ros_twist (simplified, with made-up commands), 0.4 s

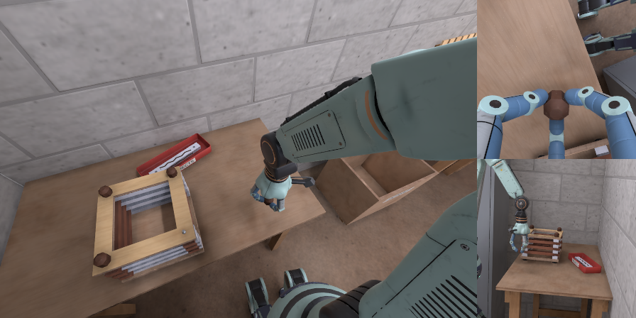R 283 45 133, 1 -1 -100, -69 72 -2, 24, tips 0 -20 146, 17 10 146, -17 10 145. Base. Head -13 53. Camera 47 194 681, 59 -13 -80, -22 -98 0

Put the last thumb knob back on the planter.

twist: {linear: {x: -0.023, y: 0.202, z: 0.129}, angular: {x: 0.01, y: 0.01, z: 1.28}}
gripper: {position: 0.009}
thumb: {thumb_x: 0.000, thumb_y: 0.000, thumb_z: 0.000}
index: {index_x: 0.000, index_y: 0.000, index_z: 0.000}
middle: {middle_x: 0.000, middle_y: 0.000, middle_z: 0.000}
cmd_vel: {linear: {x: 0.000, y: 0.000}, angular: {z: 0.000}}
head: {pan: 0.00, tilt: 0.00}
